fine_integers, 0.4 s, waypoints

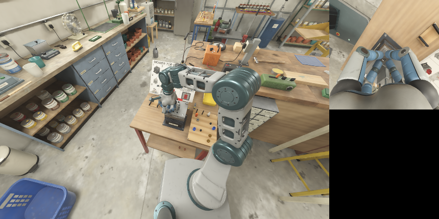R 446 227 174, 0 0 -100, 97 -24 0, 15, tips 0 -16 155, 17 0 157, 0 19 157, -20 0 157. Base. Camera 13 175 748, 60 10 -80, 16 -99 0
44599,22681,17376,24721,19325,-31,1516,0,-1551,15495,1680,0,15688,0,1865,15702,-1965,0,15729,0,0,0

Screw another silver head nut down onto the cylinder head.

44734,22653,17484,25900,17828,1,40,0,1387,13428,-3150,0,11083,0,-3047,11196,3017,0,10921,-10,0,5
